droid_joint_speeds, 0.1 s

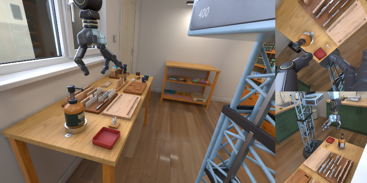R joints 46 41 6 119 -17 22 128, 469 -377 308, -4 -2 -100, -90 -43 4, 52, tips 0 -39 176, 30 125 156, 0 36 178, -30 125 156. Torso joints 817. Camera 319 220 454, -9 -92 -38, -100 7 7

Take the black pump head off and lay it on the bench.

[-0.15, 0.18, 0.15, -0.25, -0.21, 0.09, -0.29, 0.66, 0.000, 0.000, 0.000, 0.000, 0.000, 0.000, 0.000, 0.000, 0.000, 0.000, 0.000, 0.000, 0.000]
